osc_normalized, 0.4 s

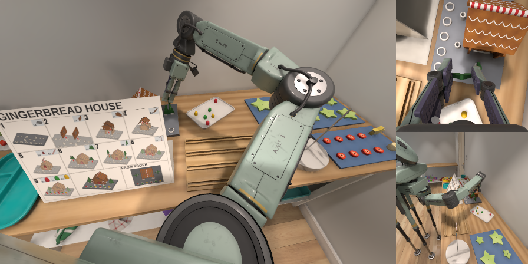R 674 245 1008, -24 39 -89, 86 52 0, 31. Base. Head 13 50. Camera 232 17 1343, 63 14 -77, 22 -98 0

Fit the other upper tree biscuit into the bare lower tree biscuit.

[0.170, 0.167, -0.073, -0.003, 0.001, -0.215, 0.50, 0.000, 0.000, 0.000, 0.000, 0.000]
